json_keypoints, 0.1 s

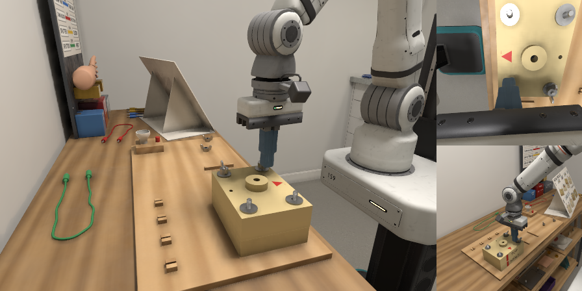R 448 84 114, 0 0 -100, 100 7 0, 0. Camera 692 520 328, -30 -89 -35, -95 32 0
{"arm": {"points": [448.2, 84.1, 234.2, 438.0, 83.4, 114.2, 458.0, 84.8, 114.2]}}

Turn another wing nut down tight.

{"arm": {"points": [465.7, 73.0, 233.9, 455.3, 71.3, 114.0, 475.1, 74.2, 113.9]}}
